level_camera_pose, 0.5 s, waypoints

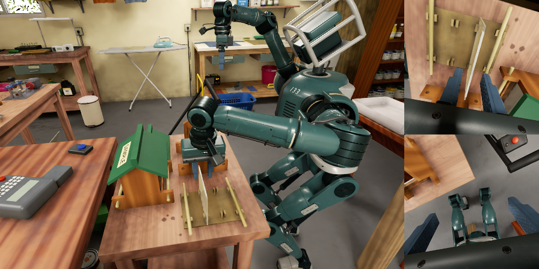R 81 221 994, 0 100 0, 8 0 100, 110. L -6 420 497, -2 99 14, -99 0 -16, 30. Base. Camera 560, -1 50 87, 100 2 0
R520555499500600500508500600110 L498605374498599514401500484030 B500500500

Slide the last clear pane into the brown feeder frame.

R520555498 L498615374498599514401500483030
